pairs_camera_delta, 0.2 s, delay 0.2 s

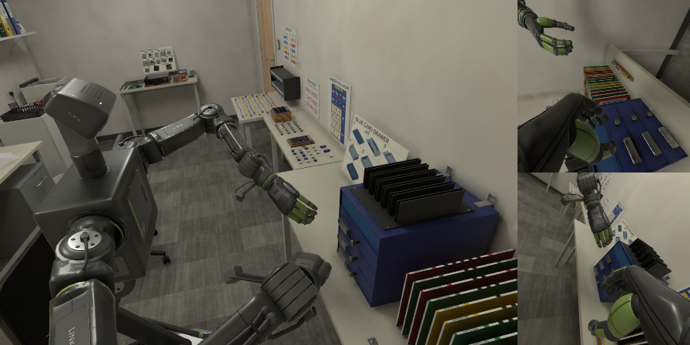R 91 245 631, 15 75 64, 31 -65 69, 55, tips 15 12 124, 21 82 126, 4 82 126, -13 82 122, -28 84 109. L 141 126 910, 80 44 41, -17 -48 86, 35, tips 15 -22 125, 21 -72 126, 4 -72 125, -13 -72 121, -28 -74 109. Base. Camera 834, -10 -86 -50

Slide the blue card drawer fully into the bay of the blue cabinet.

R: position x=+0 y=+0 z=+0 grip=-1 index index_x=+0 index_y=+0 index_z=+0 middle middle_x=+0 middle_y=+0 middle_z=+0 ring ring_x=+0 ring_y=+0 ring_z=+0 little little_x=+0 little_y=+0 little_z=+0 | L: position x=-7 y=+0 z=+0 rotation rx=+0.1 ry=-0.2 rz=+0.2 thumb thumb_x=+0 thumb_y=+1 thumb_z=+0 index index_x=+0 index_y=+0 index_z=+0 middle middle_x=+0 middle_y=+0 middle_z=+0 ring ring_x=+0 ring_y=-1 ring_z=+0 little little_x=+0 little_y=+0 little_z=+0 | base forward=+0 left=+0 turn_left=+0.0
